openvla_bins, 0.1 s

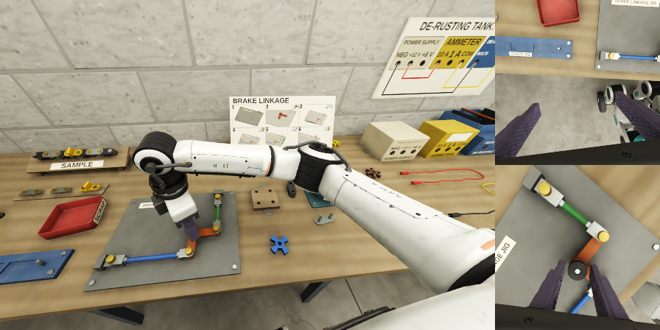R -158 176 458, 0 76 65, 58 53 -62, 42. L -442 115 179, 0 76 65, 96 -19 22, 128. Base. Camera 1260, 0 -76 -65

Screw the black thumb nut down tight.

128 128 128 128 95 100 83 128 128 128 128 128 128 255 128 128 128
